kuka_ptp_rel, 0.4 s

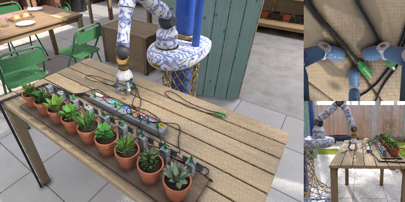R joints 11 44 11 117 -21 22 -105, 462 -13 0, 0 0 -100, -51 86 0, 31, tips 0 -24 132, 21 10 132, -21 12 133. Torso joints 561. Base. Camera 1262 795 736, -64 -49 -58, -60 80 -1

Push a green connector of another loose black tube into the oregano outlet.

GRIP(20.0)
SET_thumb({thumb_x 0.0, thumb_y 6.5, thumb_z 0.0})
SET_index({index_x -6.6, index_y -3.8, index_z -0.8})
SET_middle({middle_x 5.5, middle_y -2.9, middle_z 0.1})
